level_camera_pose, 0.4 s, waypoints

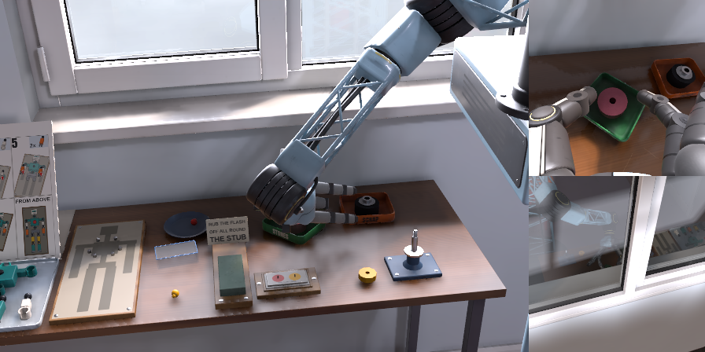R 37 753 1225, 14 58 80, 99 -4 -14, 61, tips 0 -43 176, 30 122 159, 0 42 178, -30 124 157. Camera 824, -2 48 87, 100 4 0
R509688556514558580599496486061t500500500i500500500m500500500r500500500

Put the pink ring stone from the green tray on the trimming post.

R508698558514558580599496486061i500503497
